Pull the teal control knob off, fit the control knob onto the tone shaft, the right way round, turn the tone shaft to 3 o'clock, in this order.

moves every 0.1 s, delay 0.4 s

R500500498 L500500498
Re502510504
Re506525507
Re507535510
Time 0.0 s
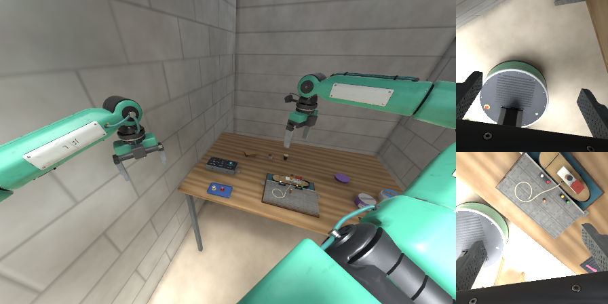C534 R568581387501600499583500556110e627526315 L428590352500600500583500555110e379554275

Re505536511
Re503535511
R500501498e501534511
Re500529509
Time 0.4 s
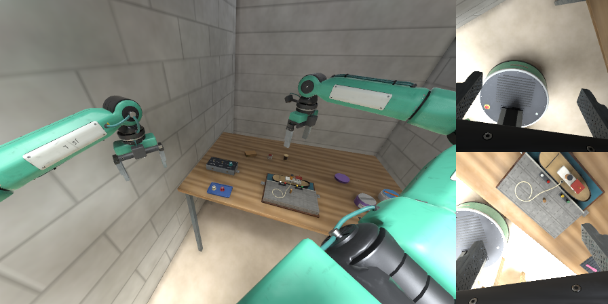C534 R568581387501600499583500556110e628532316 L428590352500600500583500555110e379554275

Re498525509
Re498522508
Re498518507
R500500498
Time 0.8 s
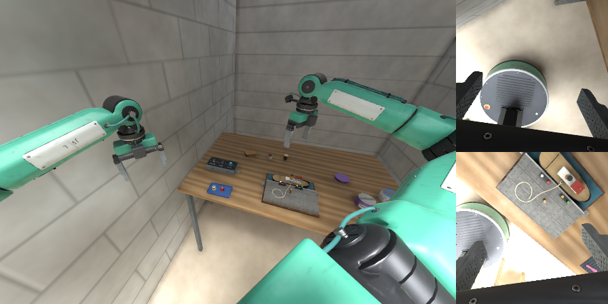C534 R568581387501600500583500556110e630547321 L428590352500600500583500555110e379554275

Re499509505
hold
Re499506503
hold
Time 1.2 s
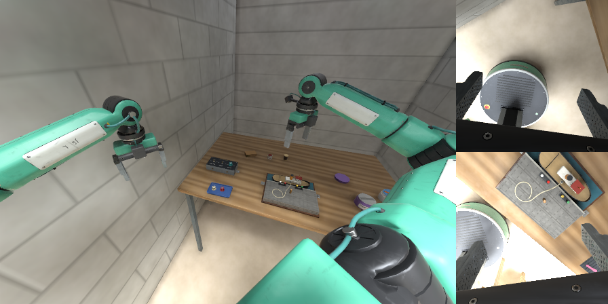C534 R568581387501600500583500556110e629556323 L428590352500600500583500555110e379554275

hold
Re499504503
hold
hold
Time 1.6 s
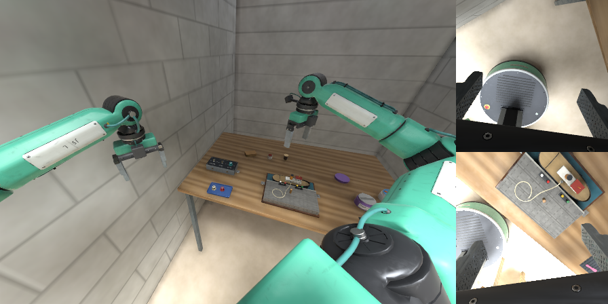C534 R568581387501600500583499556110e629558324 L428590352500600500583500555110e379554275

Re500501502
Re500502502
L499501499
Re500501502
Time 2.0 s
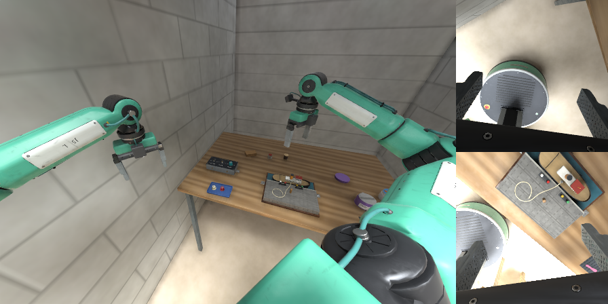C534 R568580387501600500583499556110e629558325 L428589352500600500583500555110e379554275

Re500501502
Re500502502
Re500502502
Re500501502
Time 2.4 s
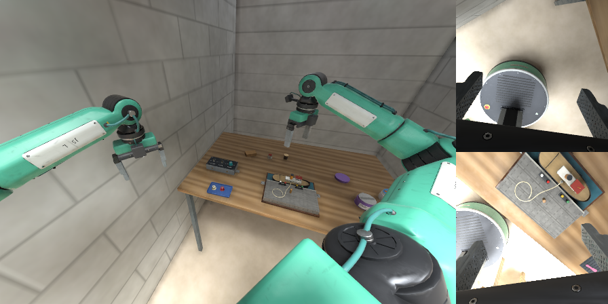C534 R568581387501600500583499556110e629559325 L428589352500600500583500555110e379554275

R498500499e499501503
R493503503
R486506510500500501500e490505513
R475510519
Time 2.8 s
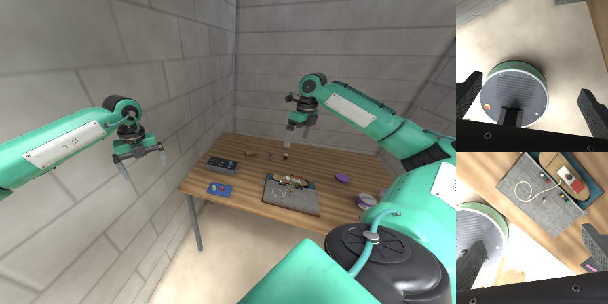C534 R568581387501600500583499556110e628559325 L428590352500600500583500555110e379554275

R466514525
R462517528
R461517529e469505531
R461518529
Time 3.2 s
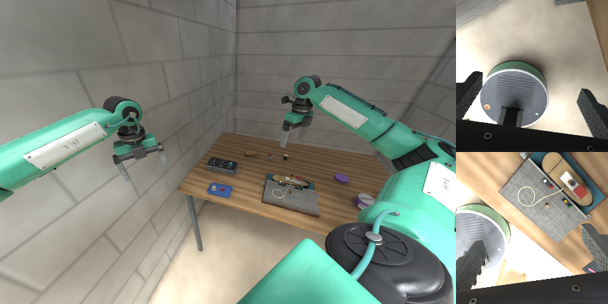C534 R564583390500600500583500556110e626562328 L428591352500600500583500555110e379555275

R460517531e470482526
R459520530e473463520 Le500497500
R463521529
R463523529
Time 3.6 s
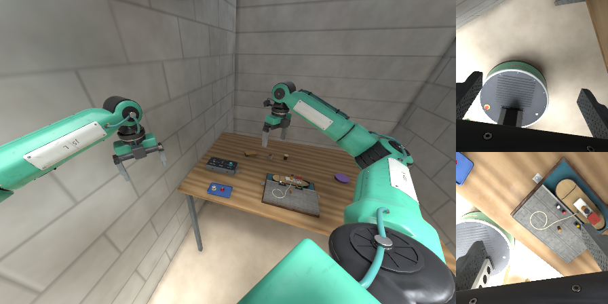C534 R548590403500600499583500556110e613568342 L428590352500600500583500555110e379553275

R463526528
R464528527
R465529527
R467531525
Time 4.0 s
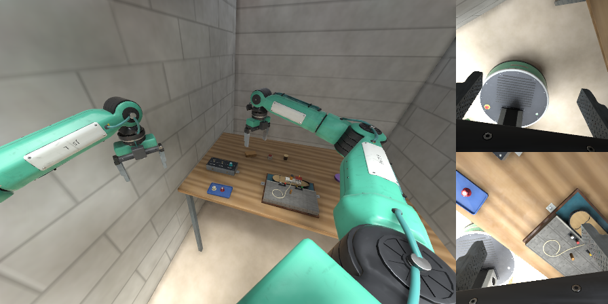C534 R529601418500600499583500556110e595561356 L428591352500600500583500555110e379554275

R469535524 L500500498
R472539522
R477542518
R484541512
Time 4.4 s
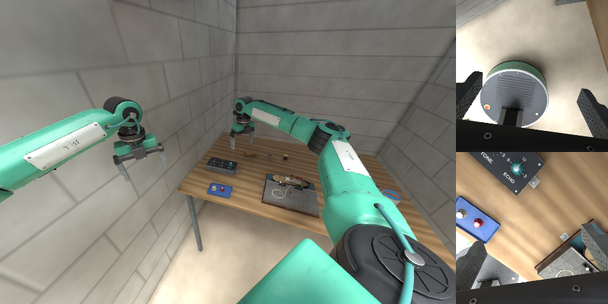C534 R513613431500600499583500556110e577565363 L428591352500600500583500555110e379554275

R490536507
R496526503
R499516500
R500507499
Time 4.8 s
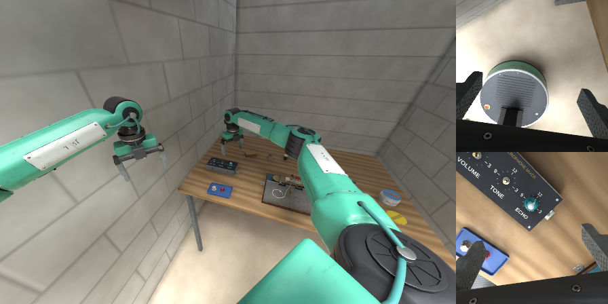C534 R504629438500600499583500556110e564570366 L428591352500600500583500555110e379554275

hold
hold
hold
R500500499
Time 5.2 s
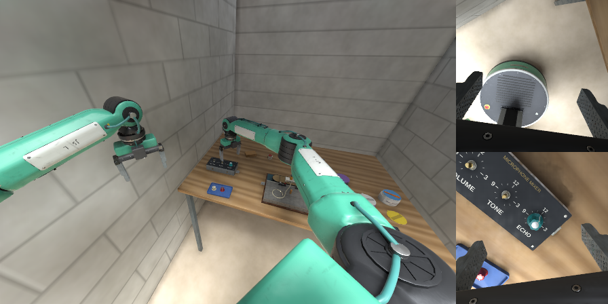C534 R502639440500600500583500556110e558576366 L428591352500600500583500555110e379554275

R500501499500500500460
R501505499500500500460
R502510499500500500460
R502516498500500500460e498505500
R502520498501500500472e498505501
R501519499
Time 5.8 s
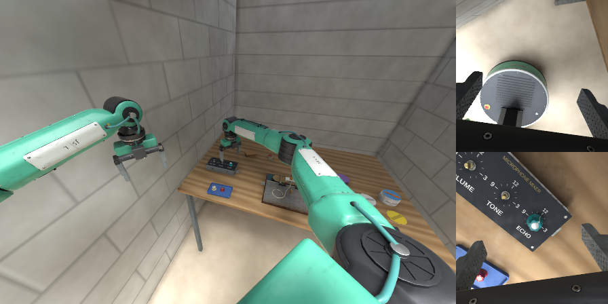C534 R502639440500600500583500556102e558576366 L428591352500600500583500555110e379554275

R500516499
R500514498
R501511499
R501507499
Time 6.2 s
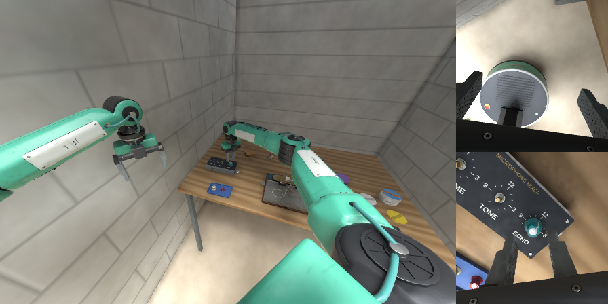C534 R503645440500600500583500556034e558578366 L428590352500600500583500555110e379554275

R500503499
hold
hold
R500500498500500500466
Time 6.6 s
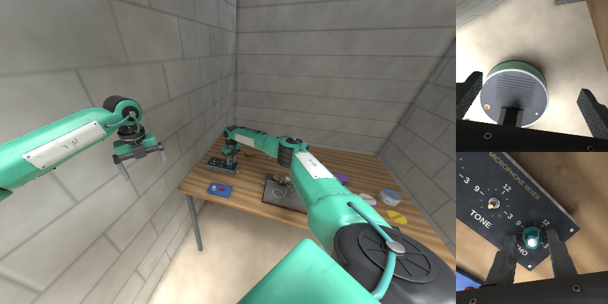C534 R503651440500600500583500556034e557581366 L428590352500600500583500555110e379554275

hold
hold
hold
hold
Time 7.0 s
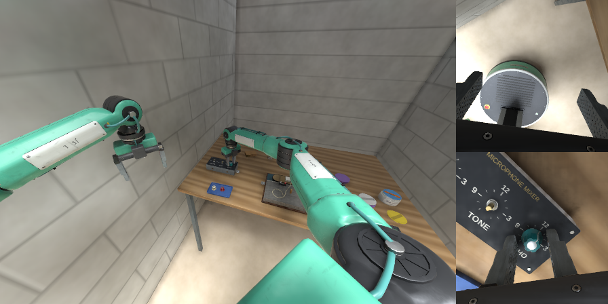C534 R503652440500600500583500556033e557581366 L428590352500600500583500555110e379554275

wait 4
R499500497
hold
hold
hold
R500498497
R500496497
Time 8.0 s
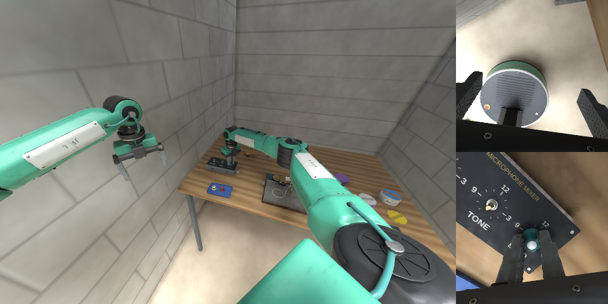C534 R503652440500600500583500556018e557581366 L428590352500600500583500555110e379554275

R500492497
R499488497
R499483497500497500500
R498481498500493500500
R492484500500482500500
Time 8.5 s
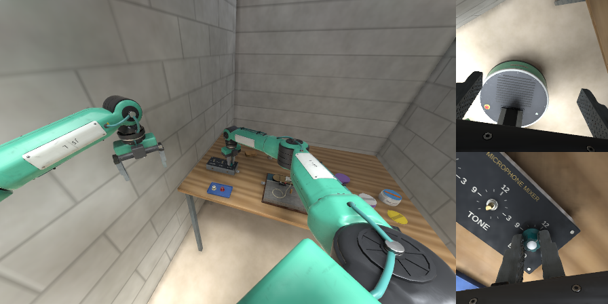C534 R503652439500600500583500556018e558581365 L428590352500600499583500555110e379554274

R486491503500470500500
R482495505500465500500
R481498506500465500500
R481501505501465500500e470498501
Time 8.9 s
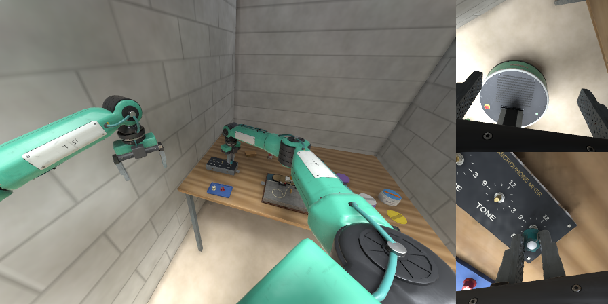C534 R501646440500600500574500567019e557579366 L428590352500600500583500555110e379554275

R482504504501465500500
R486507504501469500500
R491511502501476500500
R497509500501486500500
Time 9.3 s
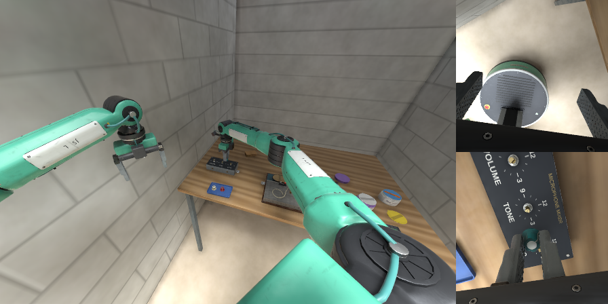C534 R493645443500600499529501596018e546578367 L428590352500600500583500555110e379554275

R500505499
R500502499
hold
hold
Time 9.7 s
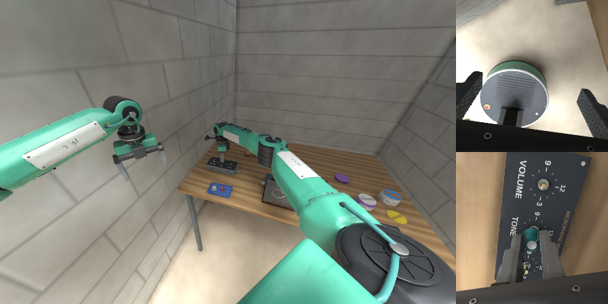C534 R489648444500600500493500600018e538580366 L428590352500600500583500555110e379554275

hold
R501500499
R501500500500499500500
R501502500
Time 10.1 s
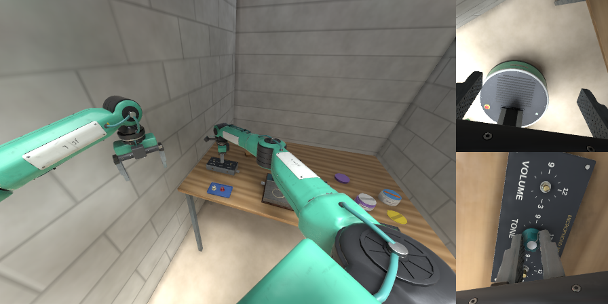C534 R489649444500600500493500600018e538580366 L428590352500600500583500555110e379554275

R500503499
R500505498
R500507498
R500509498
R501511498
